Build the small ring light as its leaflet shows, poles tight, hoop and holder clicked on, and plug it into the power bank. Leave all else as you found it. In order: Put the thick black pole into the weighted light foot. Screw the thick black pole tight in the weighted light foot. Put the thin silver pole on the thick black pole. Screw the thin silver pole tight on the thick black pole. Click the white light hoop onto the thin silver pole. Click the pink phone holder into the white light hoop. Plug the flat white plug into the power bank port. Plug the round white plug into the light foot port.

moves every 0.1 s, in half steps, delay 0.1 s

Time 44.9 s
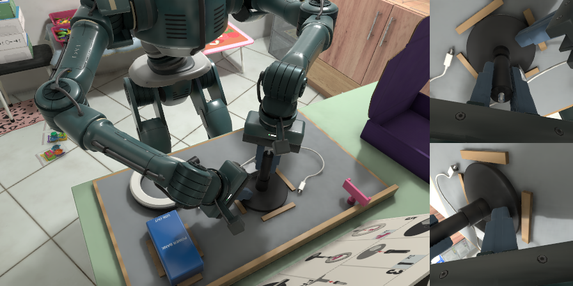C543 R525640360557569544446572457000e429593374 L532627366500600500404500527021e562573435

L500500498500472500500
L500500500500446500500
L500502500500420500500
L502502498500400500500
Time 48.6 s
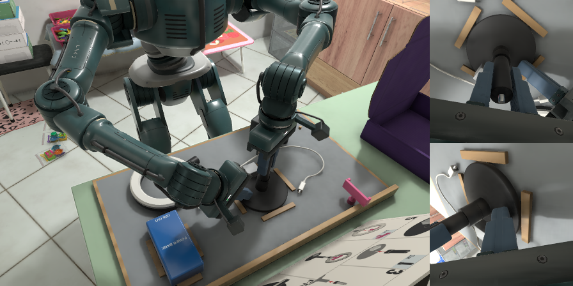C543 R525640360557569544446572457000e429593374 L533627366500600500437500422021e562572435

hold
L500504498498522500500
L500504498498544500500
L500504498498564500500
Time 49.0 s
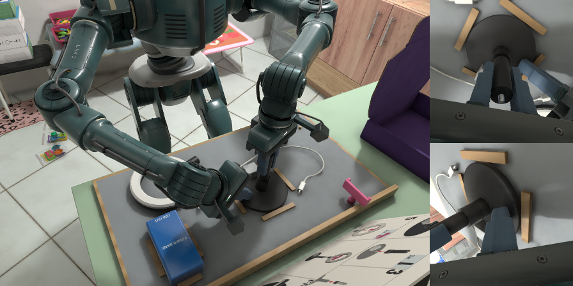C543 R525640360557569544446572457000e429593374 L533627366500600500431500427021e562572435

L500502498498576500500
L500502498498582500500
L500502500498582500500
L500502498500564502500
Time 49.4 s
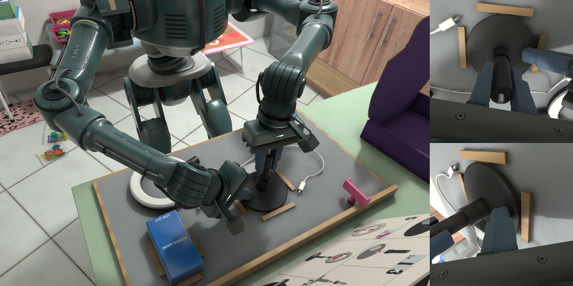C543 R525640360557569544446572457000e429593374 L533627366500600499405500470022e562572435

L500502498500542502500
L500502498500522500500
hold
hold
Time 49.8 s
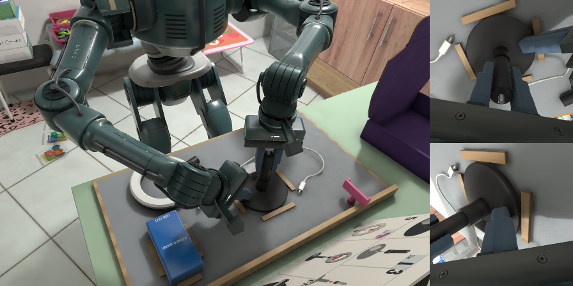C543 R525640360557569544446572457000e429593374 L532627366500600499400500503021e562572435

L500502500500502502520
hold
hold
L500502498500502500500
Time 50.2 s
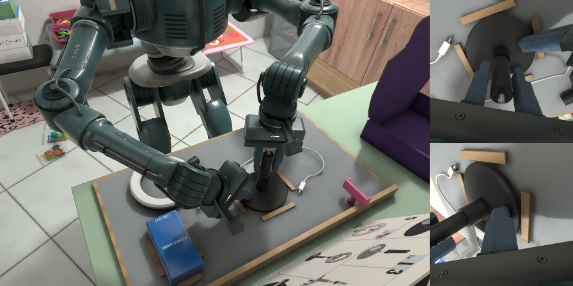C543 R525640360557569544446572457000e429593374 L532627366499600499400499503029e562573435

L500498498
L500482498
L502460498
L502436498
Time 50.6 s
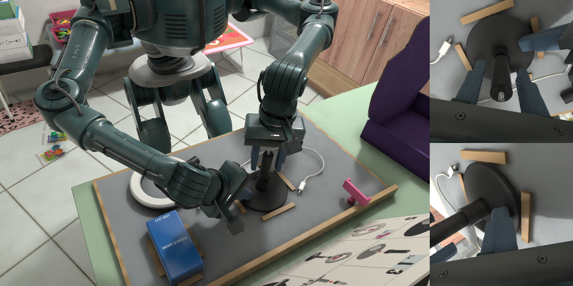C543 R525640360557569544446572457000e429593374 L532626366499600499400499505041e562572435

L500422500500496500500
L503430512500472500500
L511450523502444500500
L518480532502420502500
